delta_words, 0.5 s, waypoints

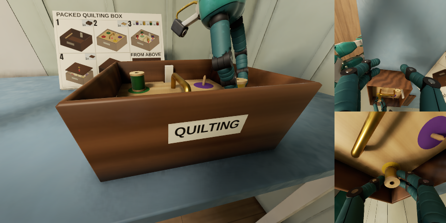R 111 57 187, 32 92 -21, 57 -1 82, 25, tips 0 -20 146, 12 21 147, -12 23 148. L -312 -31 132, 25 97 7, -27 0 96, 44, tips 0 31 146, 12 -30 147, -12 -30 147. Base. Head -25 32. Camera 159, 0 52 85, 100 0 0

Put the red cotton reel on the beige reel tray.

R right 1 up 61 away 40 tipaway 3 cw 4 tipleft 2 open 20t500488499i500509499m500508500 L right 0 close 1t500500500i500500500m500500500 B500500500 E500500
